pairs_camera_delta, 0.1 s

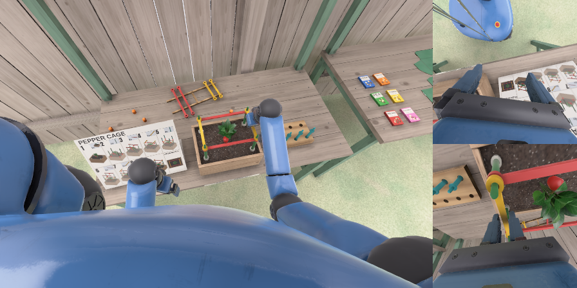R 162 -93 856, -7 10 99, -98 19 -9, 21. L -198 173 716, 0 44 90, -98 -17 9, 94. Base. Camera 1653, 0 -44 -90

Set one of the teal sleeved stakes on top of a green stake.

R: position x=+0 y=-4 z=-11 | L: position x=+0 y=+0 z=+0 | base forward=+0 left=+0 turn_left=+0.0
